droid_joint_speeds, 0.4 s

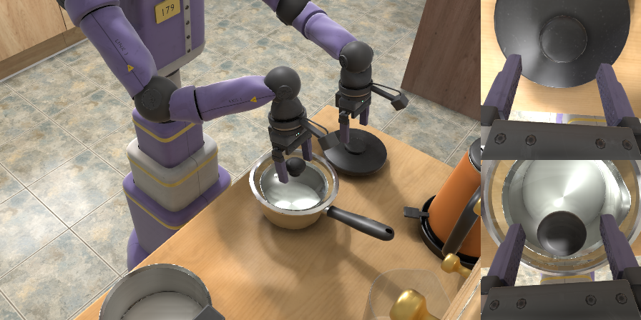R joints 51 9 -50 77 30 -93 44, 438 -34 122, 26 0 -97, 0 -100 0, 68. L joints 46 25 -39 69 38 -84 23, 447 179 79, 17 0 -99, 0 -100 0, 68. Torso joints 413. Camera 775 -570 789, -46 52 -72, 75 66 -1

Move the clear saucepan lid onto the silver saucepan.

[-0.01, 0.01, 0.00, 0.03, 0.00, 0.00, 0.01, 0.90, 0.00, 0.00, 0.00, 0.00, 0.00, 0.00, 0.00, 0.00, 0.000]
